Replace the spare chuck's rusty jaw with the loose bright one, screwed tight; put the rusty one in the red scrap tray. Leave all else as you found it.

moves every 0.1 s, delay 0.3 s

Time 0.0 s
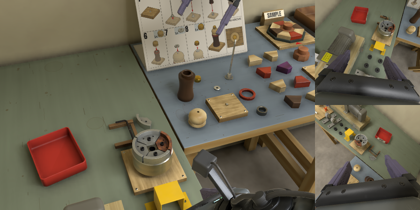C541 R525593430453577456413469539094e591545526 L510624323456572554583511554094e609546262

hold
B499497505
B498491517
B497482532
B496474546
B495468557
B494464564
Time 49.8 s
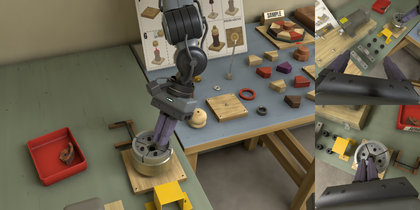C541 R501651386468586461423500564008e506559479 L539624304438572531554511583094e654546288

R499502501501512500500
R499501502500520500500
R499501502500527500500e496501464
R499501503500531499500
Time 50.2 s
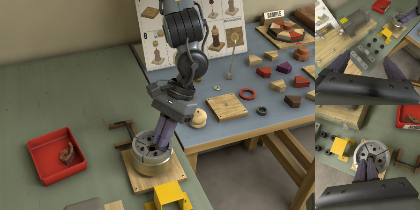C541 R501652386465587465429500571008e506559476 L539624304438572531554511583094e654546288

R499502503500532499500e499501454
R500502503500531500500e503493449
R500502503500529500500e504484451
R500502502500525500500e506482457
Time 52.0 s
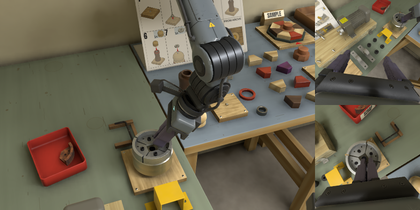C541 R500652388450587504507500600008e508550438 L539624304438572531554511583094e654547288

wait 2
R500492500e501489499
R500484500499502499500e502480499
R499483498496508496500e500483506
R499487498492515493500
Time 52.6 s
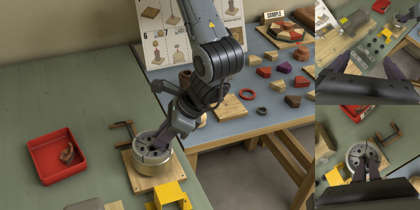C541 R500652388450587504507500600014e508548438 L539624305438572531554511583094e654547288

R498490497488524489500
R497494495486532486500
R496498494487536484500
R497501494488538483500
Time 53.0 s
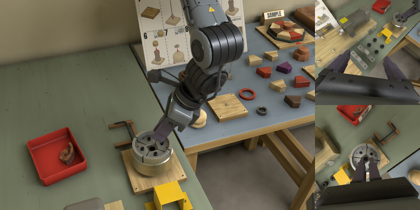C541 R500645387456590503519506598014e508544441 L539624304438572531554511583094e654547288

R497504494491538484500e498509508
R497507495494535485500e499510503
R498510495496528488500e499511501
R499514498498519491500
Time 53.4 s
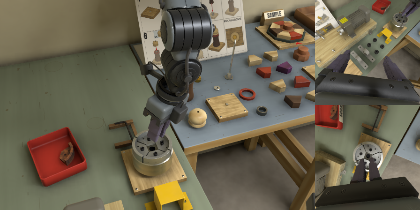C541 R499644385480598502569513571014e506547449 L539624304438572531554511583094e654547288

R500515499499509496500
R500515500500503499504
R500512500
R499507499
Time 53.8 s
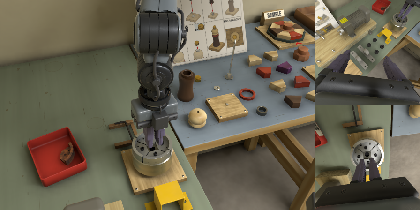C541 R498648383499600500594501534014e505552450 L539624305438572531554511583094e654546288

R499503500
hold
hold
hold
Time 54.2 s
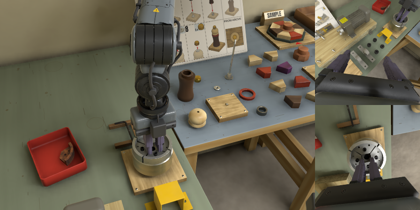C541 R498654383500600500595500532018e505555449 L539624305438572531554511583094e654546288

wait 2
R503501501
R504502502
R502501506
R500501511
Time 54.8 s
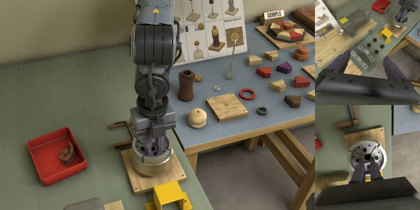C541 R498654383500600500595500532018e505555449 L539624304438572531554511583094e654546288

R498501515
R497501516
R497501510
R498501502
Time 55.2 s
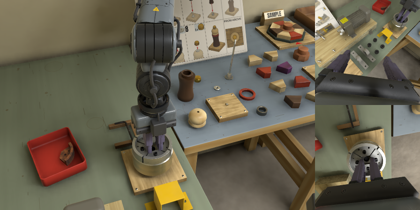C541 R497654385499600499595501532017e505555451 L539624304438572531554511583094e654547288

R501501490
R505500481
R507499486
R506500497
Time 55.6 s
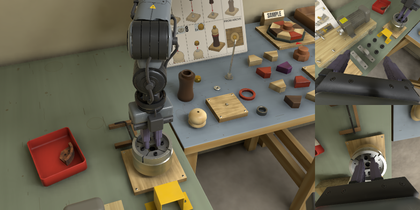C541 R496654386500600500595500532018e505555452 L539624305438572531554511583094e654546288

R501500507
R499500512
R498501516
R497500515
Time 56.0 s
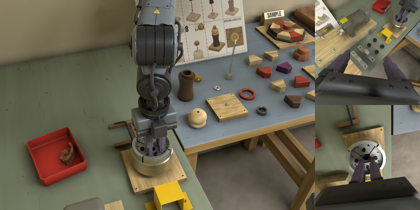C541 R498654383500600500595500532017e505555449 L539624304438572531554511583094e654546288

R497500510
R497500502
R501500490
R506500481
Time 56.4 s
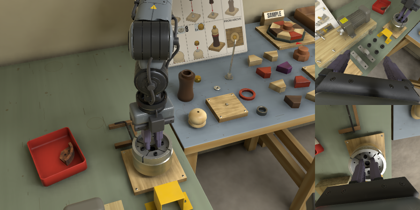C541 R496654388500600500595500532018e505555454 L539624304438572531554511583094e654546288

R508500486
R505500498e499497498
R501500507e500496507 Le500499500
R499500513e498499511
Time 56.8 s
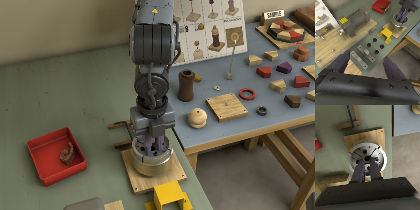C541 R498654382500600500595500532018e505556449 L539624304438572531554511583094e654546288

R498500515e497498512
R498501516e498499511
R497501510
R497501502
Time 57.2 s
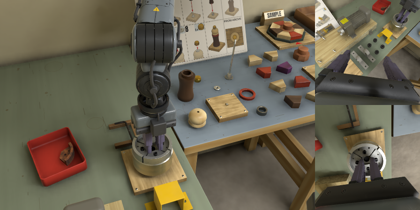C541 R497654385499600499595501532018e505555451 L539623304438572531554511583094e654546288

R501500490
R506499482
R507500487
R505501498
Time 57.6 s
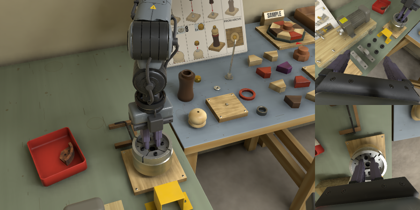C541 R496654387500600500595500532018e505555454 L539624305438572531554511583094e654546288

R501500507
R499500512
R498500516
R497500516
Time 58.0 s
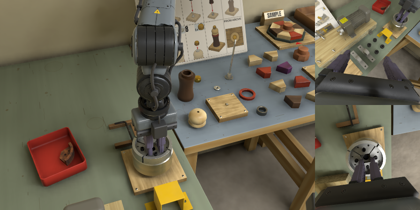C541 R498654383500600500595500532018e505555449 L539624304438572531554511583094e654546288

R497500510
R497500502
R501500490
R506500482
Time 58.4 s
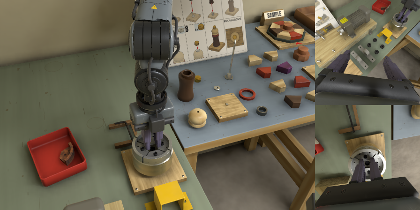C541 R496654388500600500595500532018e505555454 L539624305438572531554511583094e654546288

R507500487
R505500498
R501500506
R499500511
